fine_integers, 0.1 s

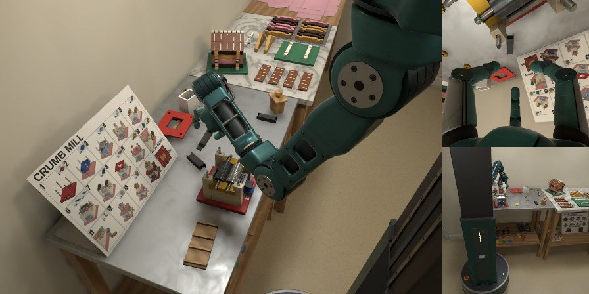R 461 -237 1033, 44 -12 -89, 75 59 30, 62, tips 0 -39 152, 34 20 152, -34 19 152. Base. Camera 130 437 1700, 28 -67 -69, -92 -38 0
46073,-23708,103341,12401,23657,1402,6175,0,-3931,15230,3423,1977,15244,-3351,1935,15232,0,0,0

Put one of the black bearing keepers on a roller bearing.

47856,-24242,103075,13745,22148,1846,6400,0,-4022,15229,3533,2024,15264,-3479,2036,15252,18,0,0
